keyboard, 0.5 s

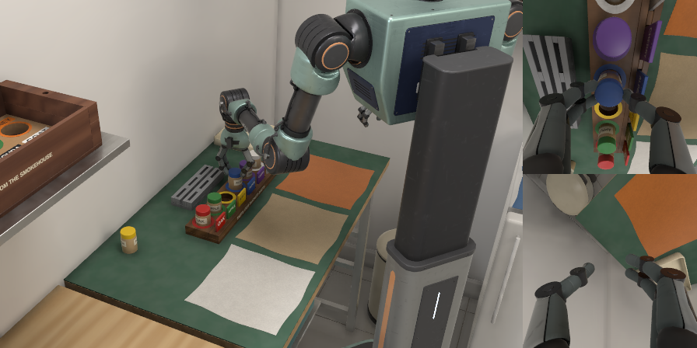R 381 942 1822, -17 94 28, -86 0 -51, 44, tips 0 -31 146, 12 30 146, -12 30 147. L -61 1018 1610, 0 100 0, 91 0 -42, 32, tips 0 25 145, 12 -24 146, -12 -23 147. Base. Camera 1106, 1 54 84, 100 -2 0

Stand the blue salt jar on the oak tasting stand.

L> d1 f8 x15
